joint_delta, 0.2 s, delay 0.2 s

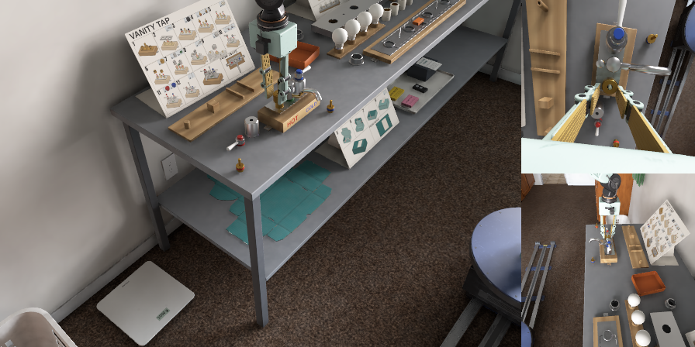R joints -32 56 72 0 53 -58, 849 505 915, 0 -1 -100, -100 1 0, 41. Torso joints 151. Base. Camera -35 1519 1842, 50 -52 -69, -75 -66 -5

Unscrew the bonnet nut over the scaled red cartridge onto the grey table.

R508483539501473491499 B500500499
